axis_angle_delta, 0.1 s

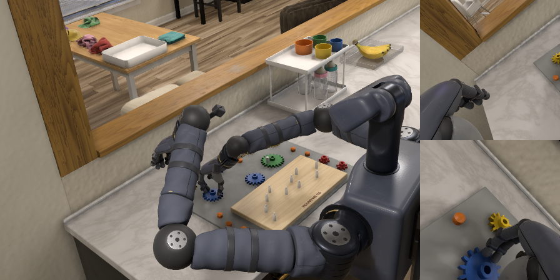R 651 -100 33, 0 0 -100, 100 8 0, 34, tips 15 22 124, 24 71 125, 6 71 125, -10 40 66, -21 39 60. L 539 159 320, 0 0 -100, -99 13 0, 96, tips 15 12 123, 21 -106 124, 4 -106 125, -13 -107 122, -28 -104 102. Base. Camera -274 998 1109, 55 -66 -52, -80 -59 -10

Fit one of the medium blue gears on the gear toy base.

right position: 0.1 -0.1 0.4; rotation: 0.02 0.75 -0.66 0.2; gripper: 3.5; thumb: 0.0 0.0 0.0; index: 0.0 0.0 0.0; middle: 0.0 0.1 0.0; ring: 0.0 0.0 0.0; little: 0.1 0.1 0.0
left position: 0.1 0.0 0.0
base: 0.0 0.0 0.0
